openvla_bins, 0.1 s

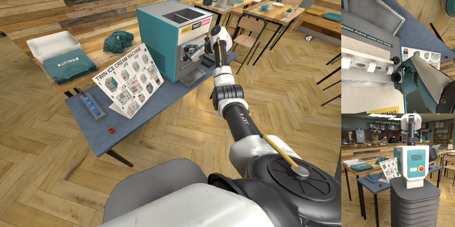R 103 -398 709, -68 -62 38, -31 72 62, 11, tips 9 29 123, 19 65 125, 7 45 63, -10 43 56, -22 42 51. Base. Head -20 52. Camera 1363, 3 -55 -84

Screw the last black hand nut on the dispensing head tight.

128 128 127 125 125 129 0 129 129 128 128 128 128 128 128 128 128 128 128 128 128 128 128 128 128 128 128
